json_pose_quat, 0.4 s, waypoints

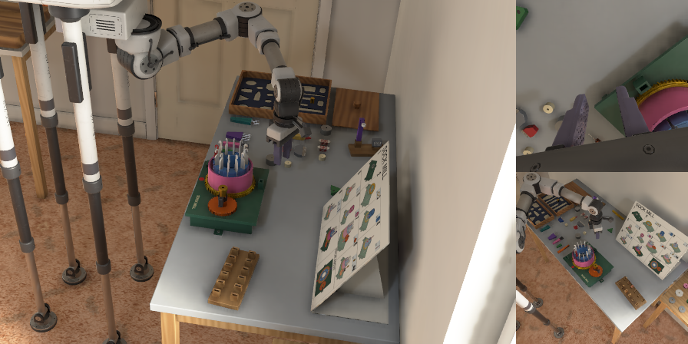R 682 -81 139, 0 0 -100, -47 -88 0, 34. Base. Camera 808 -1694 1272, -10 80 -59, 99 16 5
{"arm": {"position": [0.682, -0.081, 0.139], "rotation": [0.001, -0.971, 0.240, -0.001], "gripper": 0.034}, "base": [0.000, 0.000, 0.000]}

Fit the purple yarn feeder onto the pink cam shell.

{"arm": {"position": [0.681, -0.081, 0.141], "rotation": [0.001, -0.972, 0.236, -0.001]}, "base": [0.017, 0.075, 0.000]}
